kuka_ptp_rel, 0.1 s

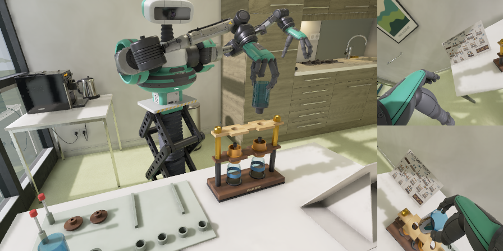R joints 101 14 -79 86 61 -95 74, 535 40 1156, -1 0 -100, 100 -10 -1, 51, tips 15 14 124, 24 80 126, 6 80 125, -10 42 56, -22 41 51. L joints 88 98 -56 103 93 -81 6, 410 490 1205, 0 0 -100, -100 1 0, 96, tips 15 12 123, 21 -106 124, 4 -106 125, -13 -107 122, -28 -104 102. Torso joints 307. Base. Camera 952 -597 1309, -74 55 -38, 62 79 -5

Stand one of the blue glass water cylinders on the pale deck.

R: PTP_REL {A1 -0.78, A2 -0.49, A3 -0.56, A4 -0.07, A5 -0.73, A6 0.55, A7 0.64}
R: GRIP(36.0)
